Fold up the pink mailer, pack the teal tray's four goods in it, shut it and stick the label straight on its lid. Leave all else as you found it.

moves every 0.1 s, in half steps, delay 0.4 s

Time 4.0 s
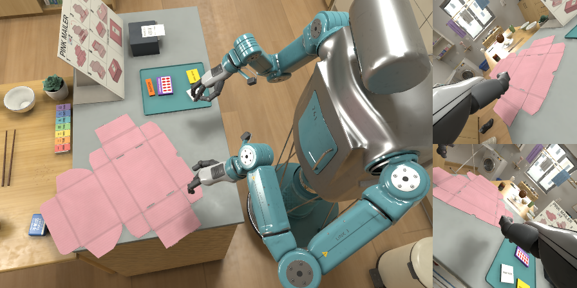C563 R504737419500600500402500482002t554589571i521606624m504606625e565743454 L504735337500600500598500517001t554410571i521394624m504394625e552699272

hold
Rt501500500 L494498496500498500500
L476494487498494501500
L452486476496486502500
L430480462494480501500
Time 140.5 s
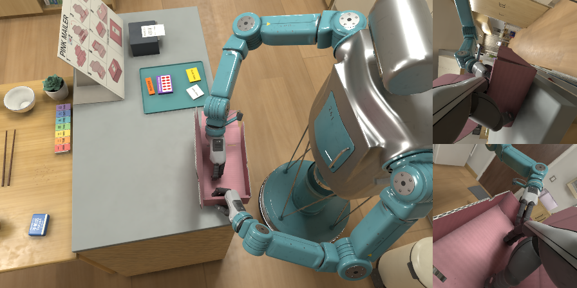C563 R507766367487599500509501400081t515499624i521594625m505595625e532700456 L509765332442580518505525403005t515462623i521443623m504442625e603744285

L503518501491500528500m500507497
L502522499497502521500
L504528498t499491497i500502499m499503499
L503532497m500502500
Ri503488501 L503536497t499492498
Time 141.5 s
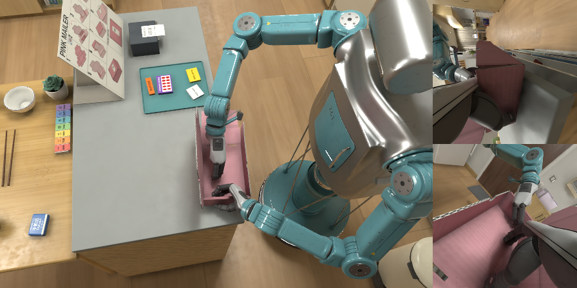C563 R507766368487599500509501400081t515499624i521595625m505595625e532700456 L508765332426567495507500400005t516464624i521443623m504443625e608746286

R512492530509516496500 Lt500496499i500501500m500502500
R521454550505532491500 Lt500501500i500500499m500501500
R518428558498540486500i501492501 Li500499500m500499500
R519430562494540477500i498505500e525458574 L502522499501504506500t501501500i500498500m500498500
R520444572492540468500i498510499 L505480502501502488500t500501500i500497501m500497500
R521458580491540460500i498510499 L509434505503500472500t500503500i500496501m500496500
R521468585487542457500 L510404513504496465500t500509500i500489501m500489500e423474500
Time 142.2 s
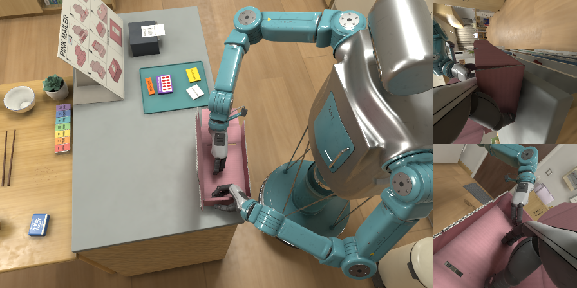C563 R509764372490599502501502400077t515499624i523587626m505595625e534698463 L509765332426568495507500400006t515464624i521442624m504443625e608746286

R519474584486542460500 L512412525504494456500t500515500i500484501m500485500e411470517
R512482578481540463500 L506440546506488451500t500518500i500480501m500483500
R505488574474540468500 L500472562507482448500t500520500i500480500m500482500
R499494575472542469500 L496510563506484451500t500516500i500484500m500484500
R498496573472542469500 L492538554502492457500i500492500
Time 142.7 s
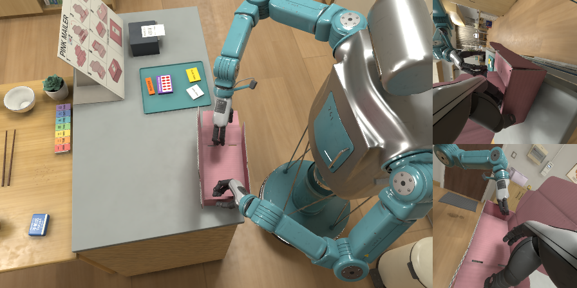C563 R516748392519598491460499408081t515499624i522594626m505595625e544691484 L511754333439579495508500400016t515469624i521437624m504437625e598743285

R497498570471542471500 L485568535498502468500e466482522
R497498565474540472500 L483584516494510478500e477486508
R499498542483524482500 L488570503497508488500
L496548500
L499536498
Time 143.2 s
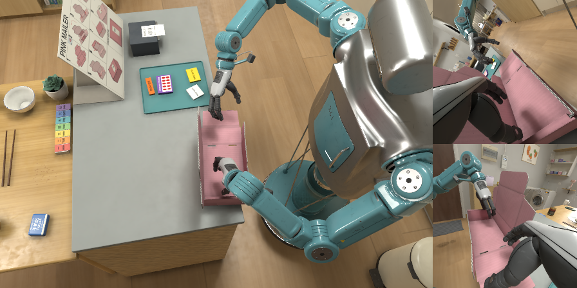C563 R519744411538583459428499431081t515499624i521594626m505595625e563690501 L512751347479598495519499402067t515494624i521411625m504412625e579737297

R499502498 L501532497
L501528497
hold
hold
L500526496493500499500
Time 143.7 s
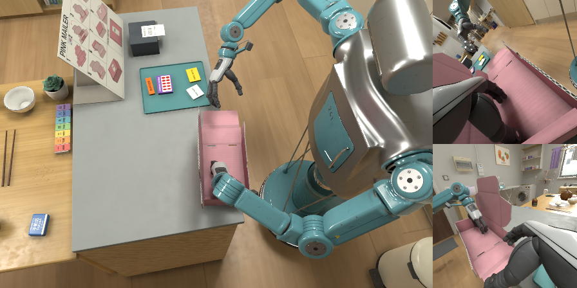C563 R519743420539571442416501445081t515499624i521594626m505595625e572688506 L510766349489599494514496401069t515495624i521411625m504411625e576735299

Li501497500
Li501497501
Li501496501
hold
hold
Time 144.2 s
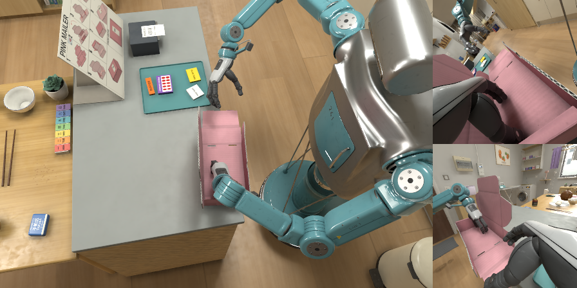C563 R519743420539571442416501445081t515499624i521594626m505595625e572689506 L510766350488599497514499401068t515495624i521413625m504411625e577736299

R496502500 Li500495500
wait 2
Li500494500
hold
Rt517515500i499502501m500511500
Rt518529500
Rt515530499i500503500 Li500494500
Rt511534493i500507499 Li501493500
Rt507535485i500507498
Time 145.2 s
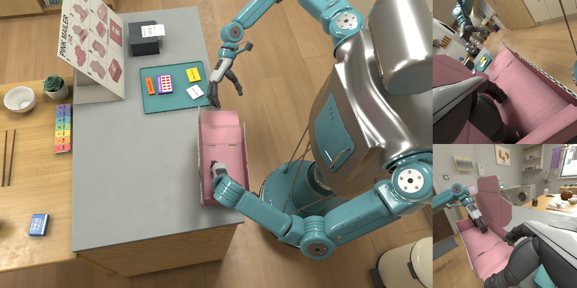C563 R519743420539571442416501445081t516499624i521594626m505595625e572689506 L510766350488599497514499401069t515495624i521412626m504411625e577736298

Rt505534482
Rt501530479i500504499
Rt498525478i500502500 L502526499
Rt497520480i500502500 Li500493499
Rt499513486
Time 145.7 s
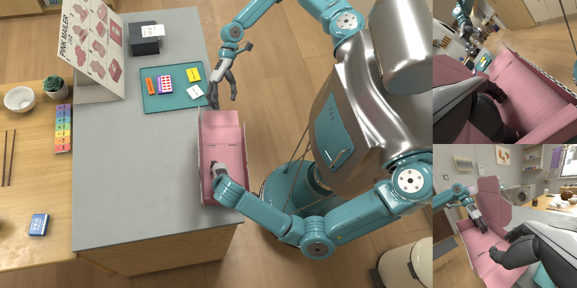C563 R519743420539571442416501445041t538548616i521603625m505606625e572689506 L510766349488599497514499401069t515495624i521412626m504411625e577736298

Rt506507489
Rt509504493
Rt509503492 Li501493500
Rt507503493
Rt506503492
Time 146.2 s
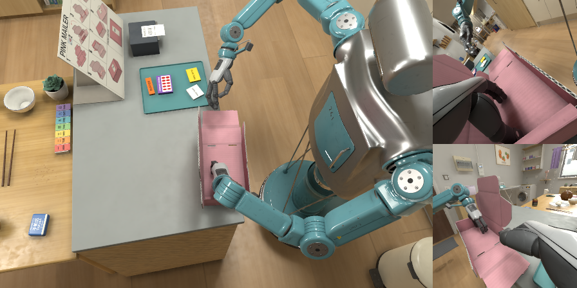C563 R519743420539571442416501445008t539582587i521605625m505606625e572689506 L510766349488599497514499401069t515495624i521411625m504411625e577736298

Rt504503494
Li501492500
Rt501501497
hold
hold
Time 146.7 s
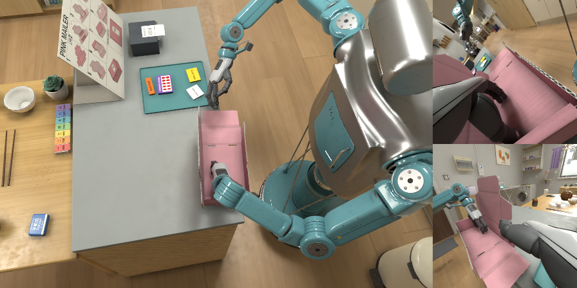C563 R519743420539571442416501445003t552587575i521604625m505606625e572689506 L510766349488599497514499401069t515495624i521411625m504411625e577736298

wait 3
R454514497503510492500
R415528493507520486500
R407538483506524484500e435520459
R422542474502522486500
R447544461498516492500t500500499 Li500492500
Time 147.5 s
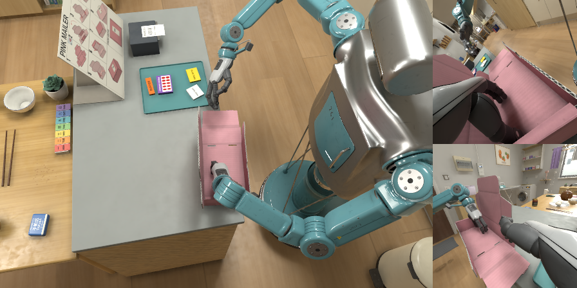C563 R519743420539571442416501445002t553589571i521604625m505606625e572689506 L510766349488599497514499401069t515495624i521411625m504411625e577736298

R476548452496510495500t499500499
R509544452497506499500
R535536457500504500500
R556518474501502497500t499500499
R564504491
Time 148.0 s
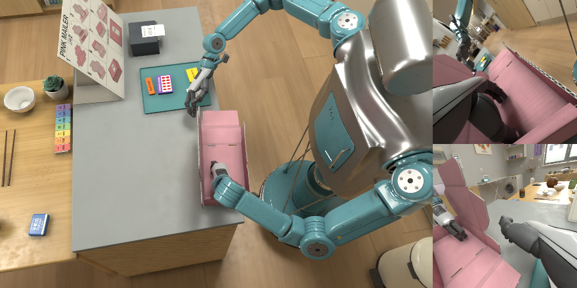C563 R500752413537568437409513460002t553589571i521604625m505606625e557695496 L510766349488599497514499401069t515495624i521411625m504411625e577736298

R554500493498504496500t502501500i501502499e515476518
R537504485497510497500t502501501i501502499e503480507
R528504480495512498500
R529504478494510496500i501503499
R527506472492510497500i501505498 Li501492499
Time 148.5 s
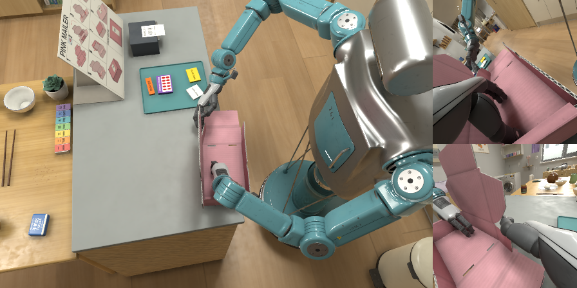C563 R510758405536567435408514463002t552589570i521606624m505606625e557696496 L510766349488599497514499401069t515495624i521411626m504411625e577736298

R521508464491514500500i502506497
R516508462489516501500i501504498
R511510466490516502500
R508512459491518504500i500502499
R501514445493522508500i499502499
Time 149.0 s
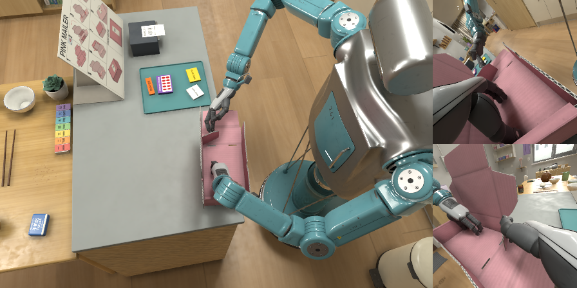C563 R519759399531563429405514471002t554590571i521607624m505606625e559695497 L510766349488599497514499401069t515495624i521411626m504411625e577736298

R491518436495526513500i499502499
R480516443499526516500 Li501491499
R475514454501526513500
R474508468501522506500i501504498
R478506477501516502500i502505498e501532464
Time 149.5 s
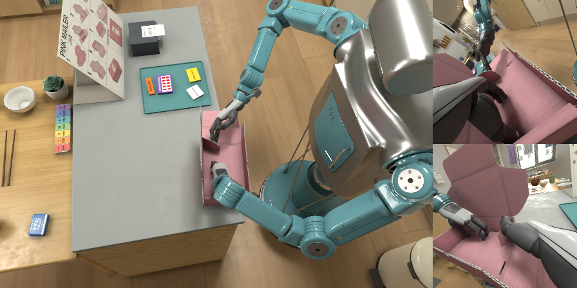C563 R521761387516558420401509486002t554590571i521607624m505606625e567716493 L510766349488599497514499401069t515495624i521411626m504411625e577736298

R486504489501508502500i502506497e496514482 Li501492499
Ri502507497
R496502500500500500500m499501500
R502500510498494496500m499502500
R520494535498476492500m498503500
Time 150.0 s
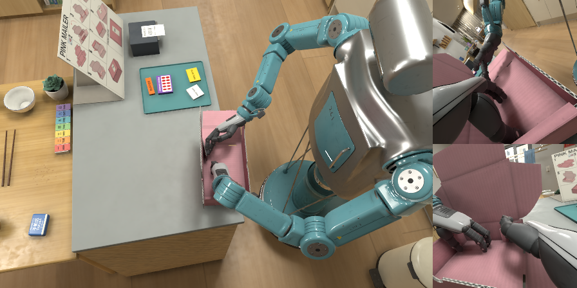C563 R516763376495558419400500507002t554590571i521606624m505606625e572734480 L510766349488599497514499401070t515495624i521410625m504411625e577736298

R530490561499464487500i500506497m500501500
R523486573501464484500i498503499m500499500 Li501493500
R507484569505470487500i497500500m501499500
R494482560507478492500i499496501
R488484550508480494500i500495502
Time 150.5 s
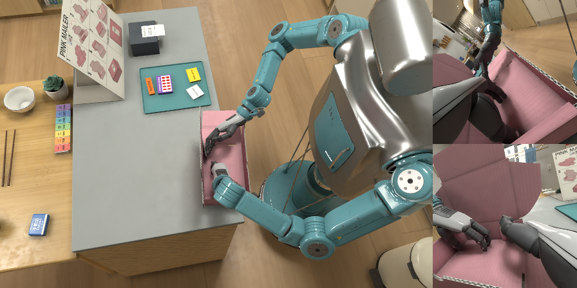C563 R518763379501558419400502501004t554590571i523610623m504607625e571730484 L510766349488599497514499401070t515495624i521410625m504411625e577736298

R483484545511482495500e473418512
R482486541510486498500 Li500493500
R491492524
hold
Rt499499500 Li501493500
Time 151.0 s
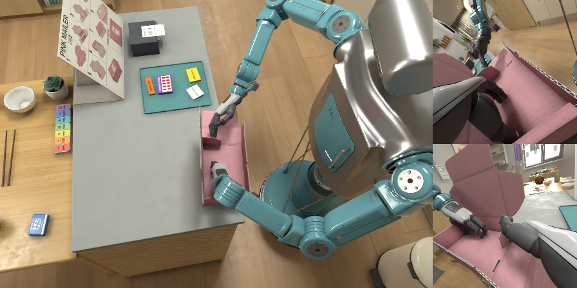C563 R521759395526560425404512476003t554590571i521607623m504607625e563703498 L510766349488599497514499401070t515495624i521410625m504411625e577736298

R497502499
hold
hold
Rt501500500 Li501492500
Re507514501
Re512522503
